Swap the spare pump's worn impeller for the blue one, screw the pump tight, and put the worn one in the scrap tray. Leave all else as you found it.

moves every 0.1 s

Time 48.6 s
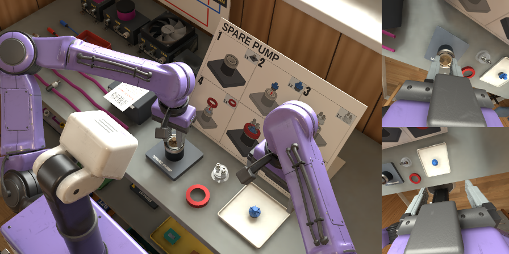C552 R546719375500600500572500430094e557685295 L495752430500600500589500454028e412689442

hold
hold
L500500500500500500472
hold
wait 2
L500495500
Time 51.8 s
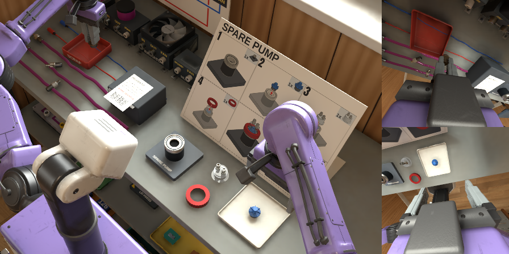C552 R546719375500600500572500430094e558684295 L433746517501600499589499454011e389712449

L475520534
L484522523
L491519513
L496513506
hold
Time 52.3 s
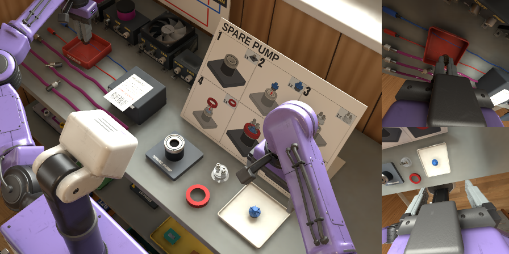C552 R546719375500600500572500430094e558684295 L427753526500600500589500454011e392714451

hold
hold
hold
L500507500
L500514500e496509501
L500522500
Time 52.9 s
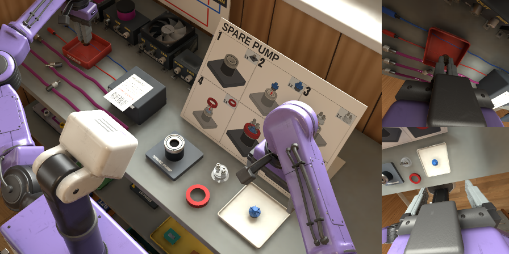C552 R546719375500600500572500430094e558684295 L427755526500600500589500454011e391715451

L500525500
L500523500
L500519499
L500512499
hold
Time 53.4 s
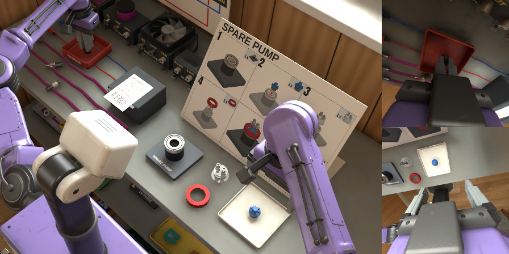C552 R546719375500600500572500430094e558685295 L427764526500600500589500454011e389719451

hold
hold
R499507506500500500460 L500500500500500500521
R498516512500500500460 L500498500
R497527519500500500460 L500489500
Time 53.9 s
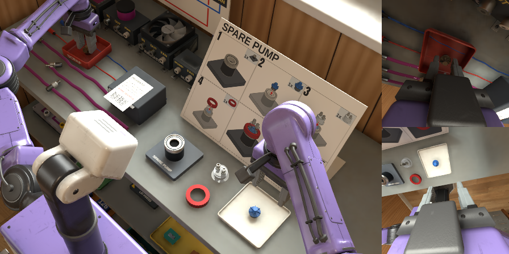C552 R546722377500600500572500430046e558685296 L427764526500600500589500454032e389719451

R497537523500500500476 L500477500
R497546525e513514522 L500465500
R497554524e515518523 L501457500
R497559521e516520521 L501459500
R497560517e516521517 L501465500
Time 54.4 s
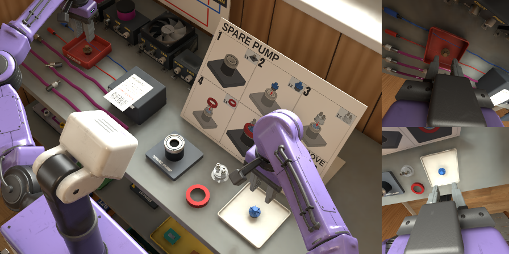C552 R545740386500600499572499430032e562689304 L427751526500600500589500454032e392714451

R498556511 L500477500
R498549506 L500487500
R499540503
R499530501
R500519500
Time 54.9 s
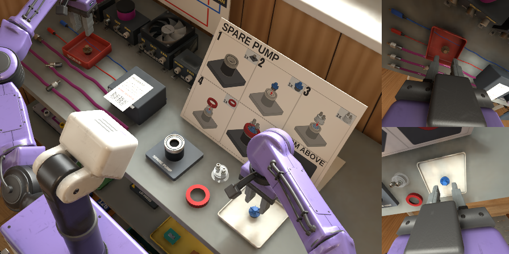C552 R544756388500600500572500430032e566695308 L427747526500600500589500454032e394712451

R500510500
hold
hold
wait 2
R500507500
R499514500e505508502
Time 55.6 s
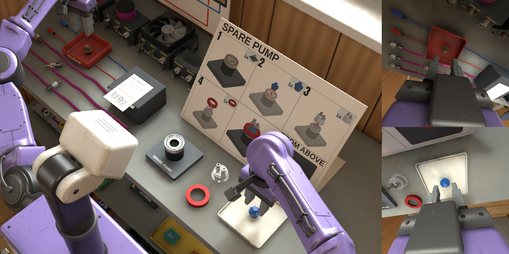C552 R544758388500600500572500430032e567696308 L427747526500600500589500454032e394712451

R499518500
R499517500
R500512500
R500506500
hold
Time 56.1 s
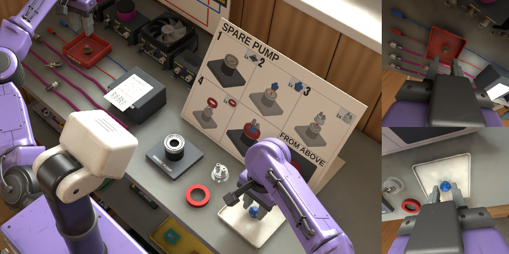C552 R544764388500600500572500430032e568699309 L427747526500600500589500454032e394712451

hold
hold
R500500500500500500468
hold
hold
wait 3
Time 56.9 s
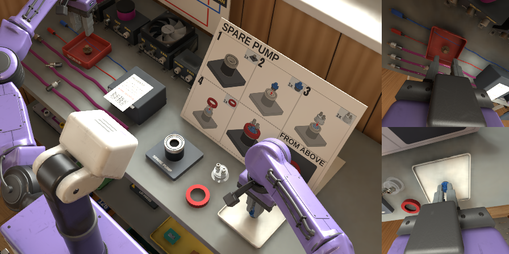C552 R544764388500600500572500430011e568699309 L427747526500600500589500454032e394712451

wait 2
R500496500
R499489501
R494481505
R485476512
R474475521e485485524
